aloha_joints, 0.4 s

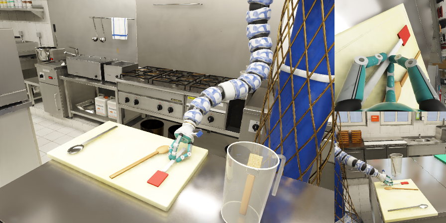R joints 2 -2 -16 21 19 -15 -9, 650 150 45, 59 58 -57, 81 -42 41, 10, tips 0 -17 146, 4 2 145, -15 10 146. Torso joints 872. Camera 916 907 585, -27 -89 -38, -96 28 3
[0.037, -0.028, -0.276, 0.363, 0.332, -0.267, -0.149, 0.07, 0.000, -0.017, 0.146, 0.004, 0.002, 0.145, -0.015, 0.010, 0.146, 0.872]

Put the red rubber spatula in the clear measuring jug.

[0.027, -0.028, -0.298, 0.376, 0.263, -0.281, -0.114, 0.04, 0.000, -0.015, 0.146, 0.004, 0.001, 0.145, -0.013, 0.007, 0.145, 0.873]
